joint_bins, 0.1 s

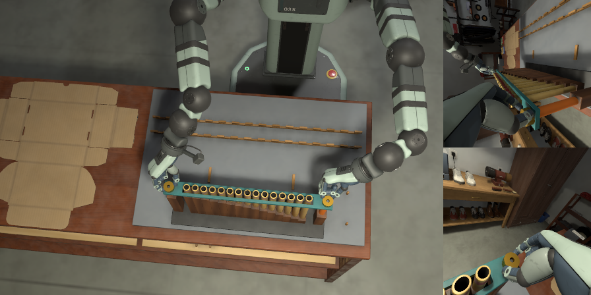R joints 129 18 27 64 48 -11 24, 694 -324 254, 35 20 -91, 50 -86 0, 12, tips 13 23 104, 13 58 105, 6 38 53, -8 36 47. L joints 112 9 8 33 -57 -44 -71, 690 96 258, 59 -15 -79, 25 97 0, 3, tips 24 -30 103, 13 -55 105, 6 -36 57, -8 -34 51. Torso joints 679. Base. Camera 1066 -75 1664, -33 -8 -94, -10 99 -5

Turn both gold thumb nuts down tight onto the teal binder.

129 129 128 130 128 129 128 40 128 128 128 128 128 128 128 128 128 128 128 128 130 128 126 130 127 130 128 65 127 130 128 128 127 128 128 128 128 128 128 129 128 128 128 128
